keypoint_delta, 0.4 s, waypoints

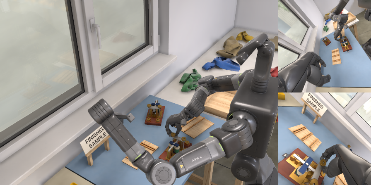R 143 1070 1237, 0 100 0, -87 0 49, 13, tips 6 33 123, 26 60 125, 7 61 125, -10 43 56, -22 42 51. L -115 823 955, 0 100 1, -25 1 -97, 17, tips 15 -24 124, 15 -69 126, 7 -43 74, -10 -40 66, -21 -40 59. Base. Camera 1167, -2 54 84, 100 4 0

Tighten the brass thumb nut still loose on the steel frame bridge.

R500499497504500499495500503t500499500i500502500m500502500r500500500l500500500 L500500499499500496501500505t500500500i500500500m500500499r500500500l500500500 B500500500
